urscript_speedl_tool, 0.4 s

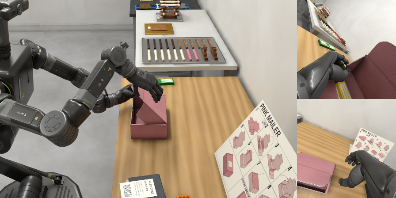R -4 651 1056, 6 97 24, 99 -2 -13, 60, tips 15 9 125, 21 84 126, 4 84 126, -13 85 121, -27 87 110. L -23 792 1304, 98 -2 -22, -22 5 -97, 0, tips 20 -47 120, 24 -60 123, 3 -60 120, -12 -75 121, -28 -77 109. Base. Camera 896, 0 54 84, 100 0 0

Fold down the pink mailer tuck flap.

speedl(in_tool([0.103, 0.035, 0.013, 0.37, -0.47, -0.37]), a=5) # right
rq_move(96) # right
set_thumb([0.000, 0.000, 0.000]) # right
set_index([0.000, 0.000, 0.000]) # right
set_middle([0.000, 0.000, 0.000]) # right
set_ring([0.000, 0.000, 0.000]) # right
set_little([0.000, 0.000, 0.000]) # right
speedl(in_tool([0.000, 0.000, 0.000, 0.00, 0.00, 0.00]), a=5) # left
rq_move(255) # left
set_thumb([0.000, 0.000, 0.000]) # left
set_index([0.000, 0.000, 0.000]) # left
set_middle([0.000, 0.000, 0.000]) # left
set_ring([0.000, 0.000, 0.000]) # left
set_little([0.000, 0.000, 0.000]) # left
set_base([0.000, 0.000, 0.000])
